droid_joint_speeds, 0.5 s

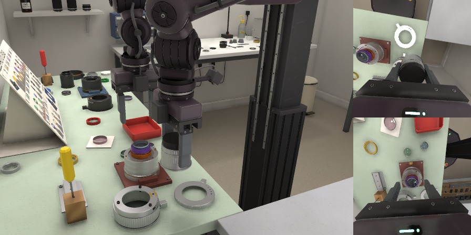R joints 81 -3 -110 80 -70 -6 83, 404 77 160, 0 0 -100, -100 0 0, 64. L joints 67 63 -94 109 -70 -18 137, 389 278 157, 0 0 -100, -6 100 0, 58. Torso joints 917. Base. Camera 611 774 471, -38 -84 -40, -91 41 1

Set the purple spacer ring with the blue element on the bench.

[-0.02, -0.16, 0.01, -0.19, -0.02, 0.04, -0.02, 0.41, 0.00, 0.00, 0.00, 0.00, 0.00, 0.00, 0.00, 0.63, 0.000, 0.000, 0.000, 0.000]
